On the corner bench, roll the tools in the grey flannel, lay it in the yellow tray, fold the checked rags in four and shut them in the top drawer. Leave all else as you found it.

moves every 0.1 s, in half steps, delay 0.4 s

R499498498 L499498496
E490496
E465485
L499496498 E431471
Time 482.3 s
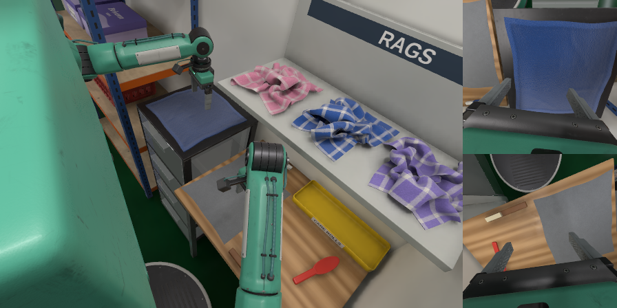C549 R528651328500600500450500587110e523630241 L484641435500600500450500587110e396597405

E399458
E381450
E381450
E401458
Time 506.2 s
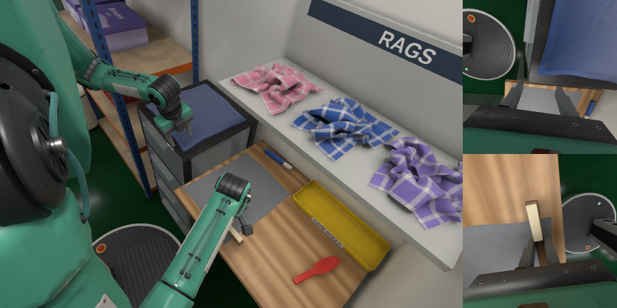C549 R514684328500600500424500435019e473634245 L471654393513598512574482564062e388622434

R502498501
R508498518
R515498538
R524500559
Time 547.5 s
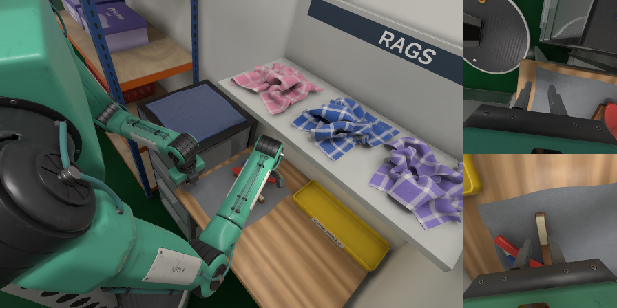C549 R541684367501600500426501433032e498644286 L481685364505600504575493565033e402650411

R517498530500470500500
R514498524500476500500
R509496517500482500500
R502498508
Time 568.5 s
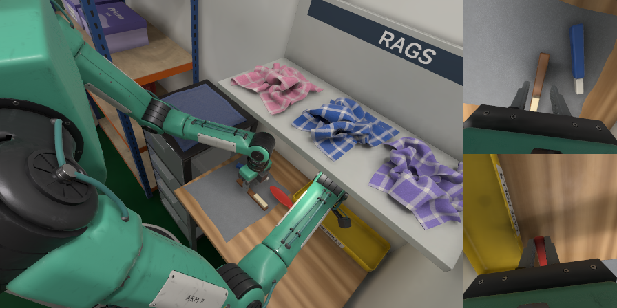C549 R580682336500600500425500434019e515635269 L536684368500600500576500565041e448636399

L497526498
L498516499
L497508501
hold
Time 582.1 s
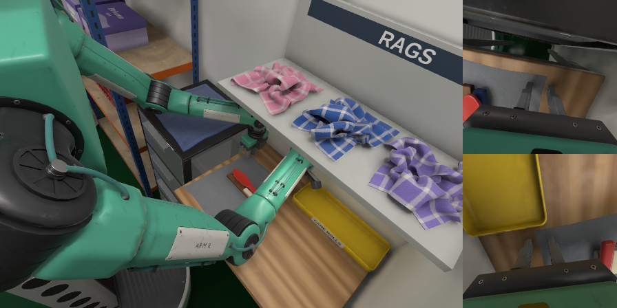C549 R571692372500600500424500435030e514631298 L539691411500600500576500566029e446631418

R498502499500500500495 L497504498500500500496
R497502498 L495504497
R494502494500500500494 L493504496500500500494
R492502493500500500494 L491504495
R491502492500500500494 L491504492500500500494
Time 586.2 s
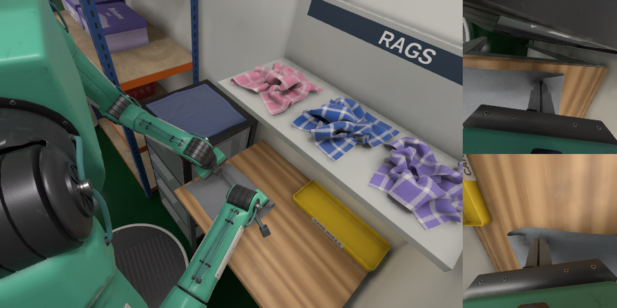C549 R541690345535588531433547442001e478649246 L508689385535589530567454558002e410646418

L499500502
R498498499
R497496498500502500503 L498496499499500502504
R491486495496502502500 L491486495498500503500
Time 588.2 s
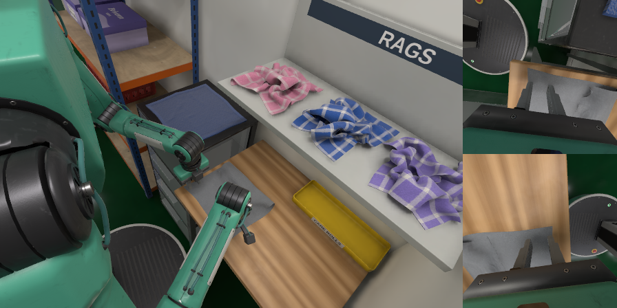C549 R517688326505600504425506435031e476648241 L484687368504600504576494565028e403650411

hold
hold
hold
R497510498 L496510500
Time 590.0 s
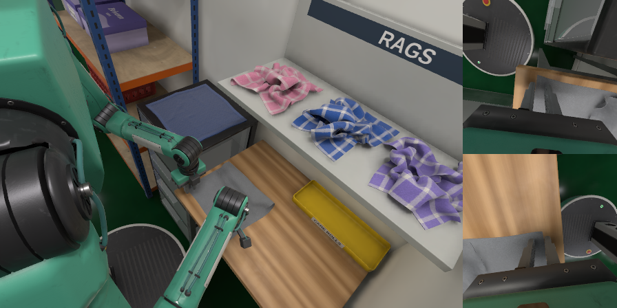C549 R514693324500600500424500434019e474648241 L481692366500600500576500565019e400650410

R502504501500500500497 L501504503500500500497
hold
R500504500500500500497
hold
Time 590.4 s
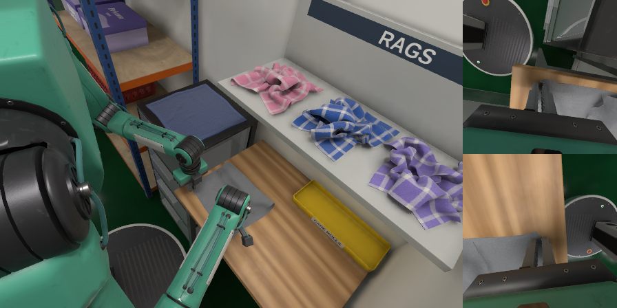C549 R515693325500600500425500434009e475649242 L482692367500600500576500565007e401650410

L499504502500500500497
R500504500500500500514
R500496500
R500490500500500500525 L497504501500500500504
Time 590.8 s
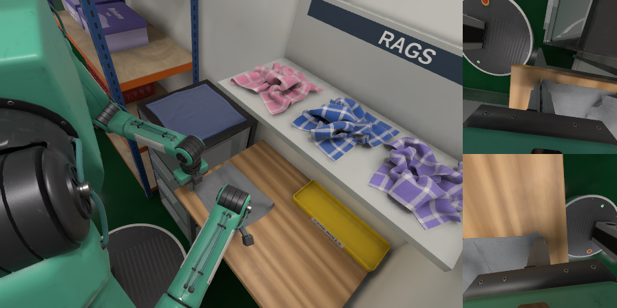C549 R515693325500600500425500434000e475649242 L482692367500600500576500565002e401650410

R505488503
R508490509
R508496509
R503502506
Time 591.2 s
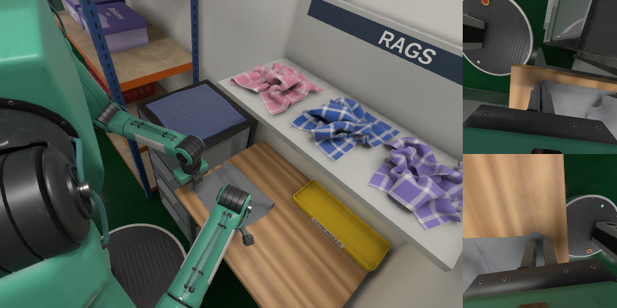C549 R515693325500600500425500434014e475649242 L482692367500600500576500565002e401650410

R501508503
R500512500
R498510499
hold
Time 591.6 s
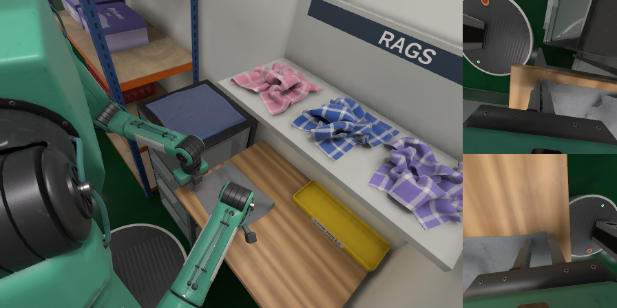C549 R517691326500600500425500434032e477649244 L482692367500600500576500565002e401650410

hold
R500506500500500500494
hold
R502504501500500500494
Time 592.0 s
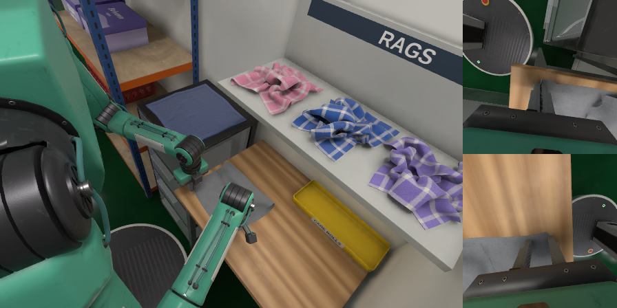C549 R517693327500600500425500434032e477649244 L482692367500600500576500565002e401650410

hold
R501504503501500498494
hold
R500506500500500500495
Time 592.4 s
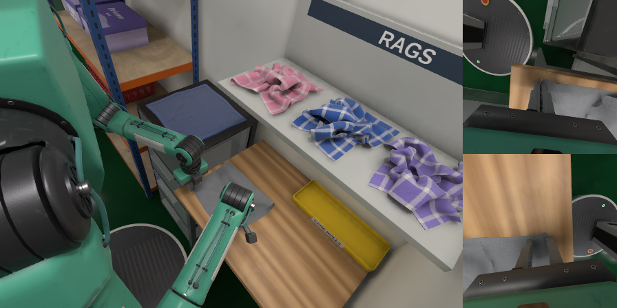C549 R517693327500600500425500434020e477649244 L482692367500600500576500565002e401650410

hold
R500504500500500500497
hold
R498504499500500500497
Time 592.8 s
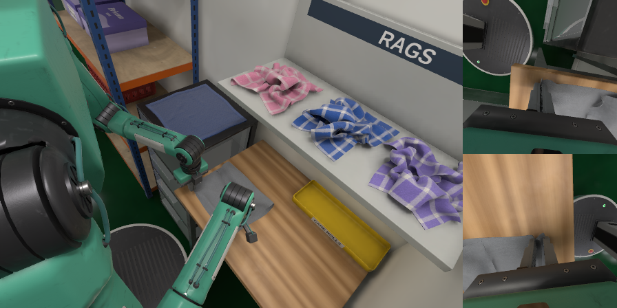C549 R518693327500600500425500434010e477649244 L482692367500600500576500565002e401650410

hold
hold
hold
hold
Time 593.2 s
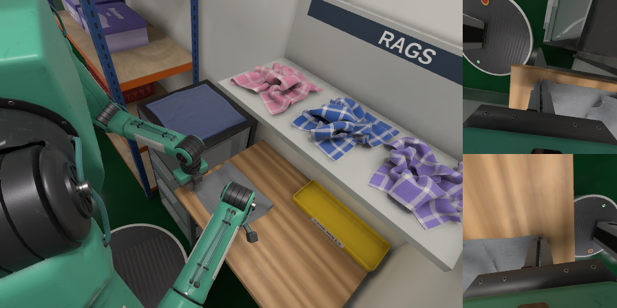C549 R518693327500600500425500434002e477649245 L482692367500600500576500565002e401650410

R502490501506500494504 L500488504505498496500
R507474504509500489500e488500489 L504470509510498490500
R512456507514500483500 L510450510514500483500
R512444511516500479500 L513438514518500480500
R517440514519500479500 L518434517518500480500
R521442519518500480500 L523436520518500480500
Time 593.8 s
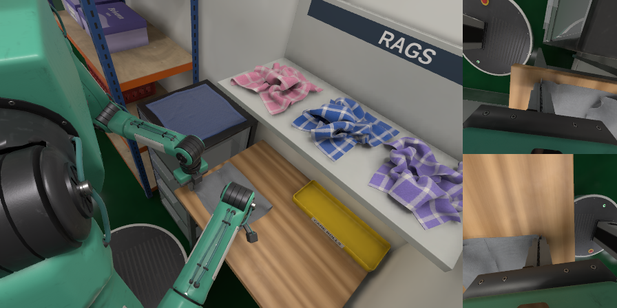C549 R518692327501600501425502434002e477649244 L482692367501600501576499565002e401650411

R527444522518500480500 L527440525518500480500
R527446525517500478500 L528442527519500479500
R530450528516500479500 L533448530516500479500
R535454531515500481500 L538454535515500481500
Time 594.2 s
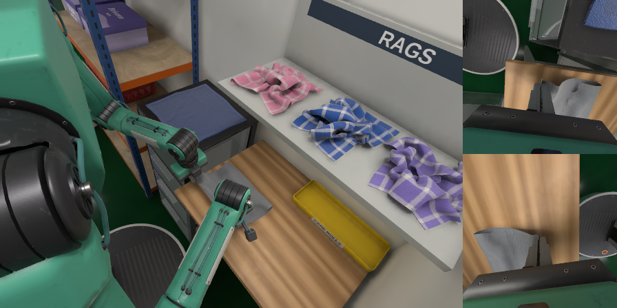C549 R521682330514598513426519436002e476648240 L485680370514598512574481564002e403649413

R540460534515500481500e509504517 L543460538514500483500
R541466537515500481500 L545464539514500483500
R541472537512500486500 L545470542512500486500
R543480538510500490500 L547478543510500490500
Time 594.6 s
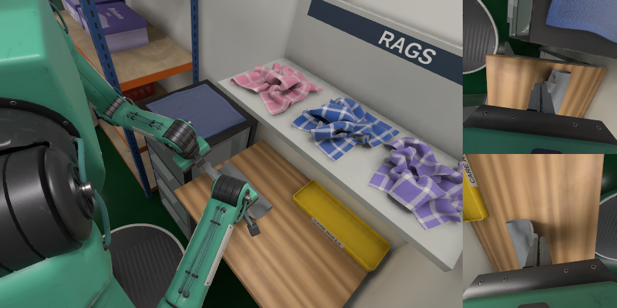C549 R527671335528593524430537439002e477647240 L492668376528593524570463561002e408647417

R545488539507500492500 L549488544507500492500
R545494539506500494500 L549494544506500494500
R544500541 L547502543
R543508538 L545508542
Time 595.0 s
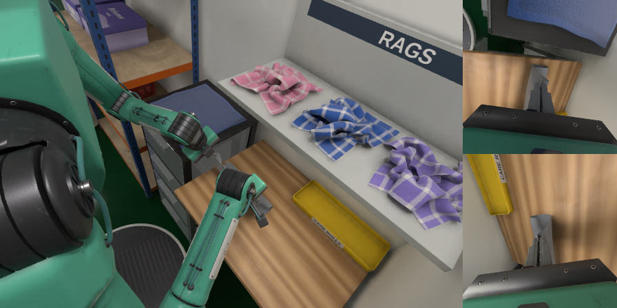C549 R536664342539586533435551443002e480648244 L501661384538586533565449556002e413644422

R542514535498500499500e523500545 L543518538498500499500
R539520533496500502500 L543522538497500501500
R537526532495502504500 L539528536495500504500
R535532531493502508500 L536536534493500508500
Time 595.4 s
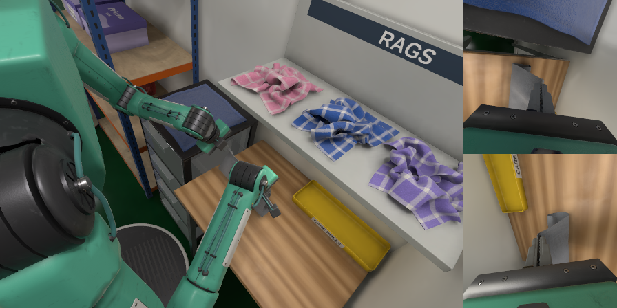C549 R546663351542583537437556446002e486648251 L512660393541583537563445554002e418641425

R529538526491500511500 L532542529491500511500
R524542523488500514500 L529548526489500512500
R521548519487500515500 L523552520487500515500
R519550515486500517500 L518556517483500518500
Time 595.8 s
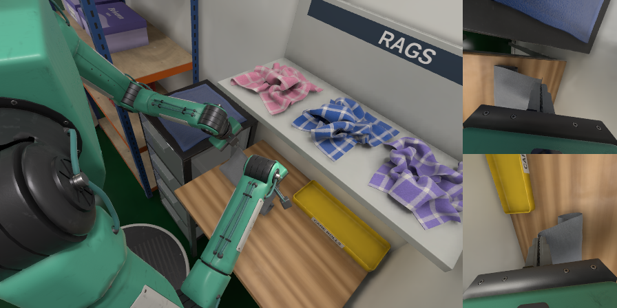C549 R555667358540585535436553445002e491647260 L521664401540585535564447555002e421639427

R513554510482500520500 L512560511482500520500
R506554506481500521500 L505560507481500521500
R502544504485500519500 L501548503485500519500
R500530500489500512500 L500532500489500512500
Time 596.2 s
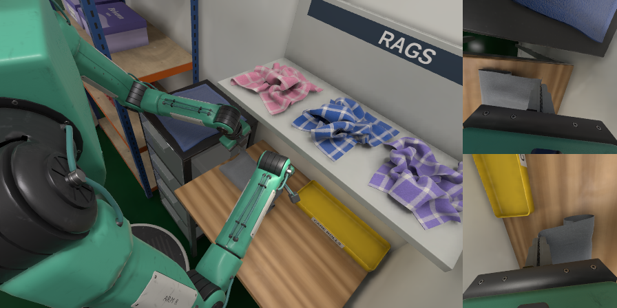C549 R560675363533590529432544441002e497646269 L527673406533590529568456559002e425637426

R498512499 L498516499494500506500
R497502498499500502500 L497504501
R498498499
hold
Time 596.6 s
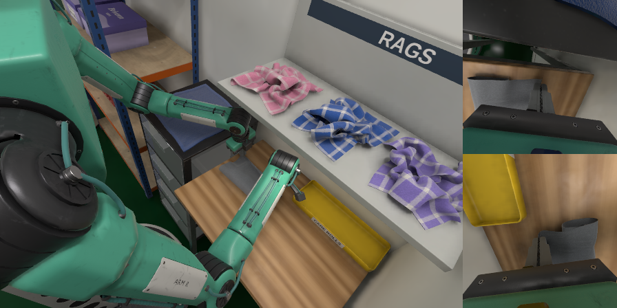C549 R563688366518597516427524437002e502643278 L530687409518597516573476563002e430637424

R500498500500500500516 L498498499500500500516
hold
R498498499 L498498499
hold
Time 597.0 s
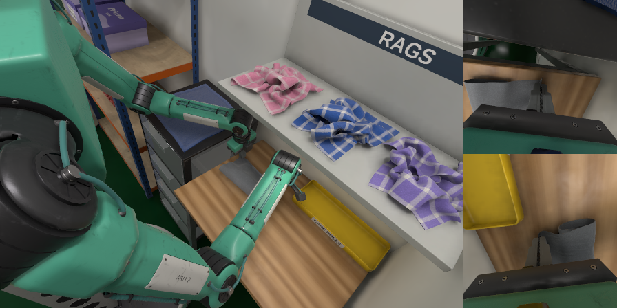C549 R563690365516598514426521436002e503642280 L530689409515598513574480564002e431637423

R498496499498500499504 L498494499500500500505
R498488499 L499480502
R499476502499500502506 L497462501500500500504
R499464502498500503500 L486454492
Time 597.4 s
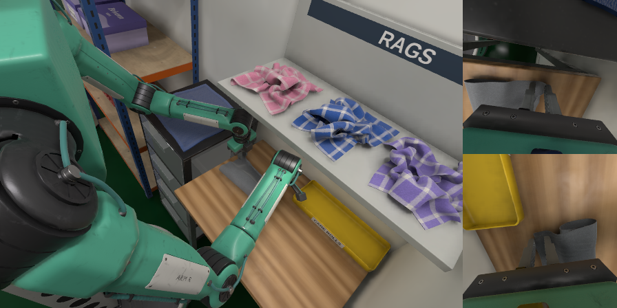C549 R563690366516598514426521436018e503642280 L530689409515598513574480564018e431637423

R496460502498500503510 L471458482500500500503
R485466503495500504500 L454472467
R473478503494500506512e496500519 L442482456
R461490503494500506500 L435490452499500502500
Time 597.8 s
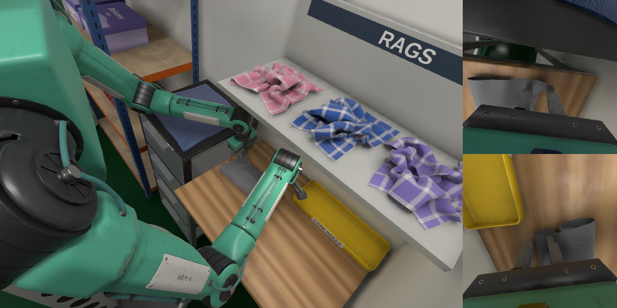C549 R563688366515598513426520436028e504642280 L530685409515598513574480564027e431636424

R454498504494500506512 L434492454499500502504
R451500505493500508500 L435492452499500502500
R451500505493500508511 L435490452499500502503
R451500505493500508500 L435490452
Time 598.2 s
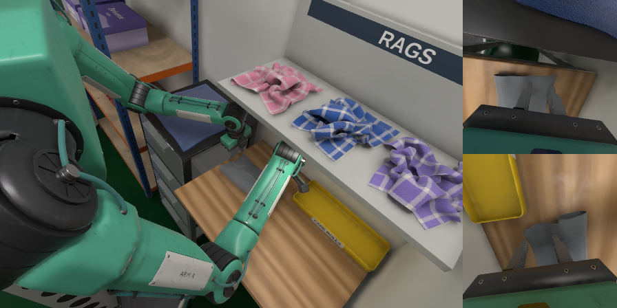C549 R560681366512599510425516435050e505641283 L522679403516598513574480564030e426638425

R451502505493500508512 L435492452498500503500
R451502505493500508500 L435492452
R451500505494500506505 L439490454499500502503
R461500503497500505500 L450492463
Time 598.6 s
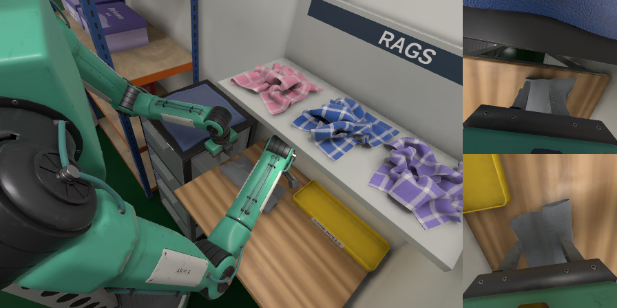C549 R551681367507600506425509435073e501642284 L509677393515598513574481564037e417641424

R474500501497500505500 L465494473499500502500
R487500499 L483496486
R496498500
L498500499
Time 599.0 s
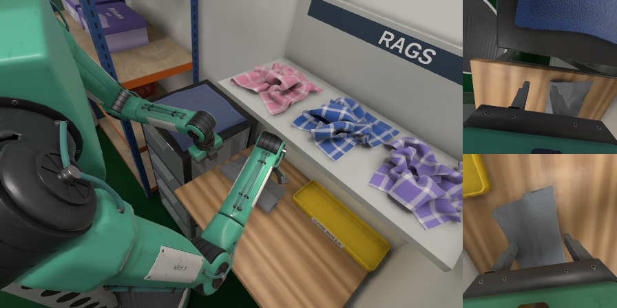C549 R541682369502600501424503435090e498644286 L496676383514598512575482564040e410644421

hold
hold
hold
hold
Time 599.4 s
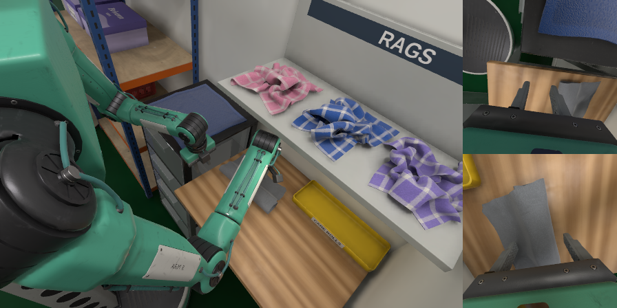C549 R538682369500600500424500435090e497644287 L491675380513599511575483564040e407645420

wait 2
R498506496500498500500
R498514496500496500496
R496524495500494500500
R495528497501492498500
R497530498
R499528497500498500500
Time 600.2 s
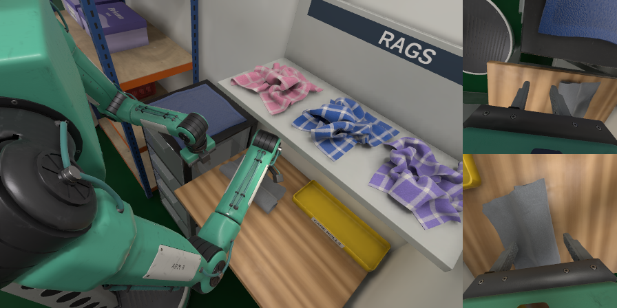C549 R538682369500600500425500434090e497644287 L491675380513599511575483564040e407645420

R499522497
R498516499500500500494
R497508498
R496500495500500500494
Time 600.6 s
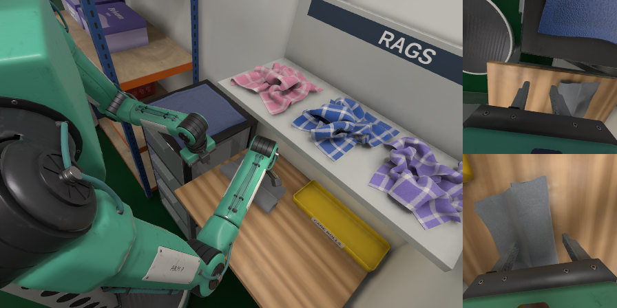C549 R537688368500600500428500431086e496645285 L491675380513599511575483564040e407645420

R496498495
R496498495500500500494
R495498497
R497498498500500500494
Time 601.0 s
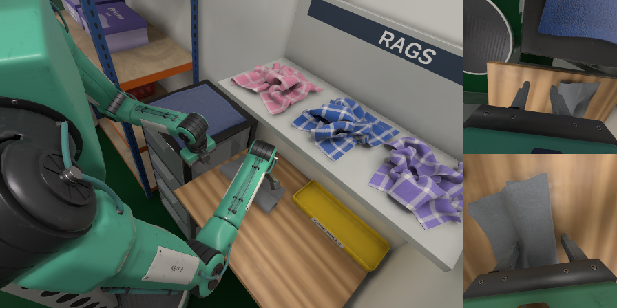C549 R537692368500600500428500431080e496645285 L491675380513599511575483564040e407645420

R497498498
R499498497500500500494
R499498497
R498498499501500498494
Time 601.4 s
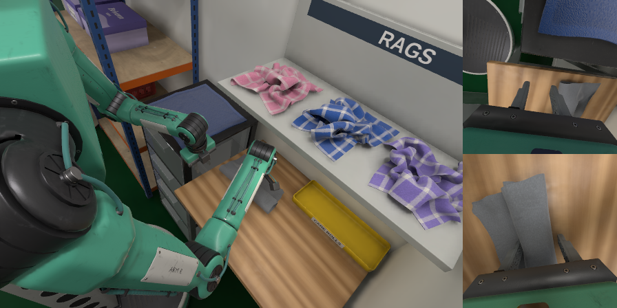C549 R536692368500600500428500431068e495645284 L491675380513599511575483564040e407645420

R498498499
R498498499500500500494
hold
R498500499500500500494
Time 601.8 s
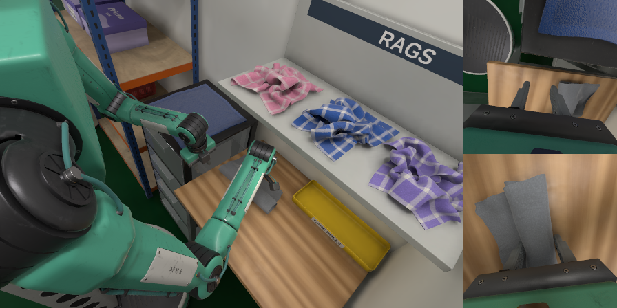C549 R536692367500600500428500431056e495645284 L491675380513599511575483564040e407645420

hold
R498498499500500500494
hold
R501484498
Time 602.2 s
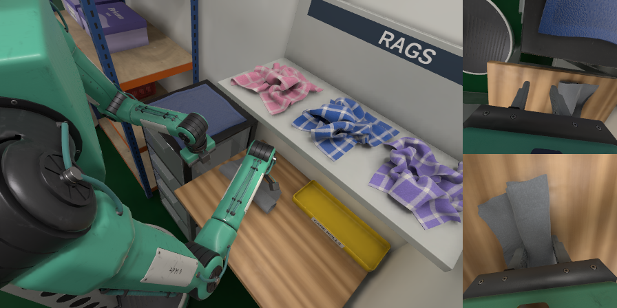C549 R536692367500600500428500431044e495646284 L491675380513599511575483564040e407645420

R502466497
R505448496
R508440493e512494507
R520446486e515492502
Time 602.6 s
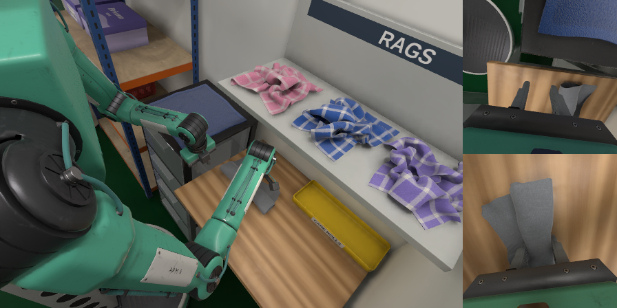C549 R536692367500600500428500431041e495646284 L491675380513599511575483564040e407645420

R528462475e517492491
R540478463501502498494
R548490456
R553496452501502498504
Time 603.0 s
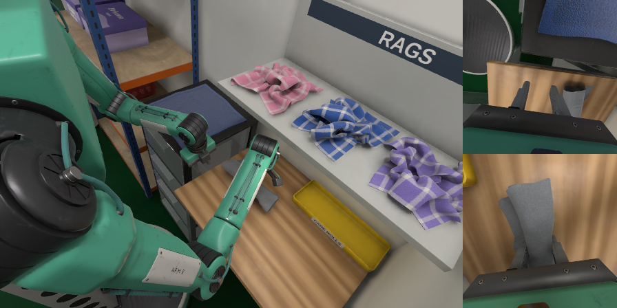C549 R537684367500600500428500431039e497645284 L491675380513599511575483564040e407645420

R553498452
R550498452503502499500
R551498451
R551498451502500497500
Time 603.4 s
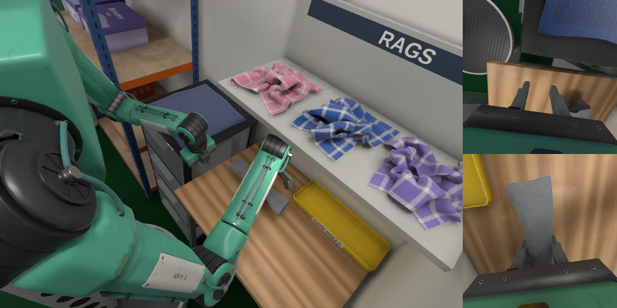C549 R544678361501600500427501431038e501643280 L491675380513599511575483564040e407645420

R551496451502500497500
R551498451501502498500
R551498451501502498500
R552498453501502498500e515490481
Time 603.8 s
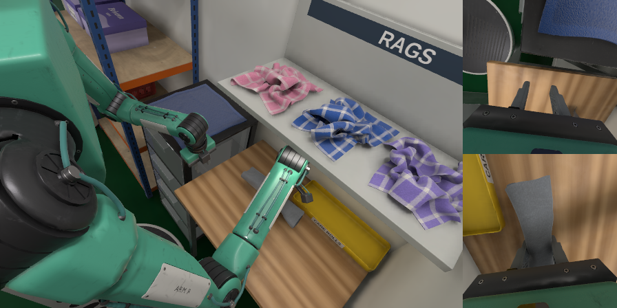C549 R556678350501600502427502432038e505641273 L491675380513599511575483564040e407645420

R550498452501502498500
R550496452501502498500
R551496451
R551496451502502497500
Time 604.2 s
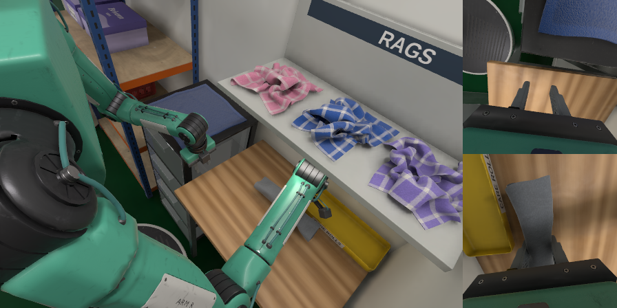C549 R568678340503600503426504433038e509639266 L491675380513599511575483564040e407645420

R550498452
R550498452
R550496452501500498500
R541496461
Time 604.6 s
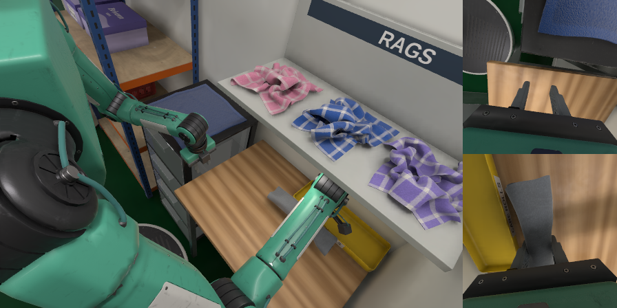C549 R579678330504600503425505434038e512636262 L491675380513599511575483564040e407645420

R529496473501502498500
R512496486
R502496497
hold
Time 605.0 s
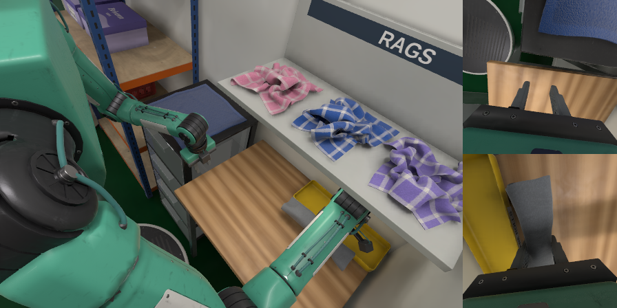C549 R588678321505600504425506434038e516633257 L491675380513599511575483564040e407645420

hold
hold
hold
hold
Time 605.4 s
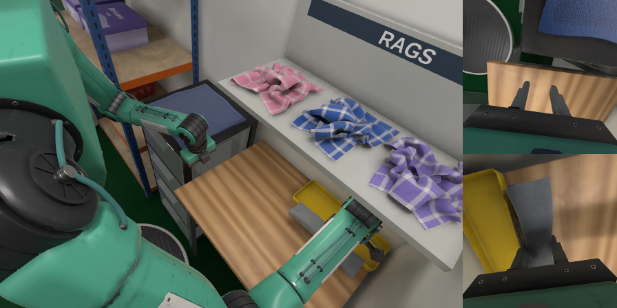C549 R594678316506600504424507435038e518631256 L491675380513599511575483564040e407645420

R496498502
hold
R497496501
hold
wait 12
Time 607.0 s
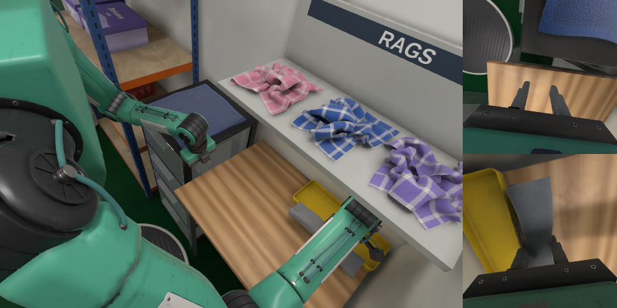C549 R594678316506600504424507435038e518631256 L491675380513599511575483564040e407645420

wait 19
R505498507
R513500517503500499500
R523502524504500498500
R528502527
R529504530502500497500
R531502531502500497500
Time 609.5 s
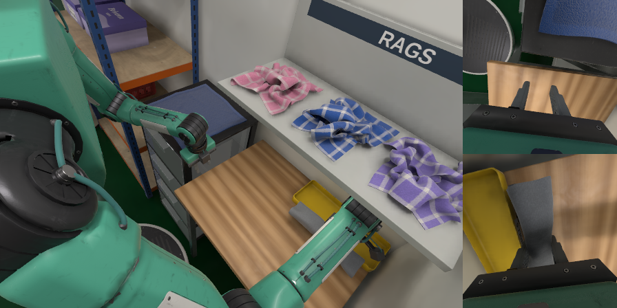C549 R595679317505600505424507435038e518631257 L491675380513599511575483564040e407645420

R531502531503500495500
R532502529503500495500
R529504530503500495500
R530502528505500496500
